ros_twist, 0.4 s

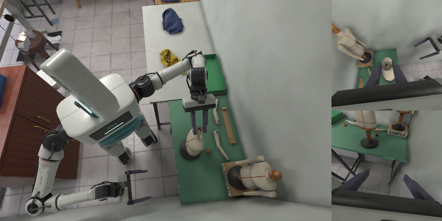R 428 -36 910, 30 64 -71, 91 -42 0, 128. L 402 314 1213, 56 -28 -78, -45 -90 0, 37. Base. Camera 498 75 1950, -33 21 -92, 58 81 -2

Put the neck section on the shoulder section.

right_twist: {linear: {x: 0.000, y: 0.000, z: 0.000}, angular: {x: 0.00, y: 0.00, z: 0.00}}
right_gripper: {position: 0.128}
left_twist: {linear: {x: 0.034, y: -0.016, z: -0.047}, angular: {x: 0.01, y: 0.00, z: -0.01}}
left_gripper: {position: 0.027}
cmd_vel: {linear: {x: 0.000, y: 0.000}, angular: {z: 0.000}}
